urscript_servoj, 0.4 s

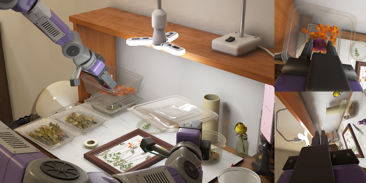R joints 96 71 71 103 30 30 -41, 498 -375 210, 85 53 -2, -2 -1 -100, 8. L joints -9 59 -19 82 -38 3 34, 681 182 107, 62 0 -79, 0 -100 0, 44. Torso joints 213. Camera -248 -988 735, 62 67 -41, 73 -68 -2
servoj([1.6824, 1.2438, 1.2406, 1.7937, 0.5227, 0.5268, -0.7103]) # right
rq_move(234) # right
servoj([-0.1556, 1.0227, -0.3374, 1.4255, -0.6551, 0.0540, 0.5980]) # left
rq_move(134) # left
set_torso([0.213])

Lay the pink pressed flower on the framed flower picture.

rq_move(255) # right
servoj([-0.2010, 0.9009, -0.3337, 1.5146, -0.6519, 0.1018, 0.5870]) # left
rq_move(136) # left
